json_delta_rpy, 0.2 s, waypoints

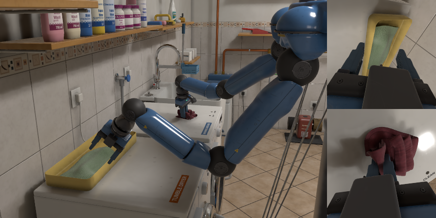R 583 -627 876, -1 -28 -96, -39 -88 26, 12. L 690 244 999, 61 -14 -78, 79 6 61, 70. Base. Camera 194 1209 1471, 26 -92 -29, -96 -27 -2

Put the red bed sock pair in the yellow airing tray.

{"right": {"position": {"x": 1.3, "y": 3.3, "z": 6.7}, "rotation": {"roll": 0.1, "pitch": 0.1, "yaw": 0.0}, "grip": 0.06}, "left": {"position": {"x": 0.5, "y": -0.3, "z": -0.2}}}
